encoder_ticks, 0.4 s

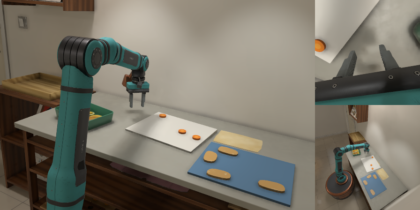R joints -6 8 99 0 73 -39, 721 69 83, 0 1 -100, -71 71 1, 52. Camera -574 -574 600, 87 35 -33, 40 -92 7
1981,2134,3175,2052,2882,1602,52

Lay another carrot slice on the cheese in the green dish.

2069,2204,3085,2048,2900,1515,52
